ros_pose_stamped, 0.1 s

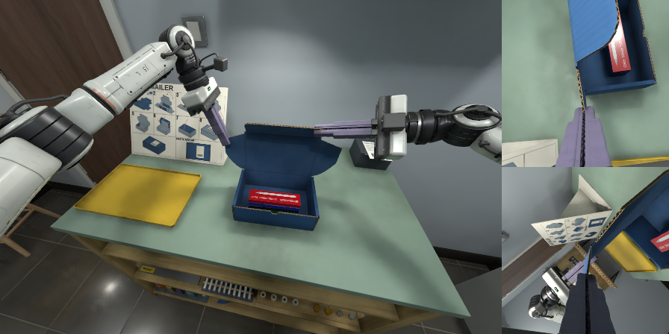R 571 -86 1083, 20 94 -26, -76 -1 -65, 2. L 596 171 1009, 0 -34 -94, -100 -4 2, 2. Base. Head 10 42. Camera 152 14 1318, 73 13 -67, 17 -98 0
right_pose: {position: {x: 0.5714, y: -0.0859, z: 1.0827}, orientation: {x: -0.686, y: 0.398, z: 0.187, w: 0.579}}
right_gripper: {position: 0.0017}
left_pose: {position: {x: 0.5962, y: 0.1709, z: 1.0087}, orientation: {x: 0.710, y: -0.683, z: 0.118, w: 0.125}}
left_gripper: {position: 0.0017}
base: {forward: 0.0000, left: 0.0000, turn_left: 0.000}
head: {pan: 0.174, tilt: 0.735}

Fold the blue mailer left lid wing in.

right_pose: {position: {x: 0.5596, y: -0.0858, z: 1.0634}, orientation: {x: -0.710, y: 0.256, z: 0.033, w: 0.655}}
right_gripper: {position: 0.0000}
left_pose: {position: {x: 0.5958, y: 0.1706, z: 1.0089}, orientation: {x: 0.711, y: -0.681, z: 0.117, w: 0.130}}
left_gripper: {position: 0.0000}
base: {forward: -0.0001, left: 0.0000, turn_left: 0.000}
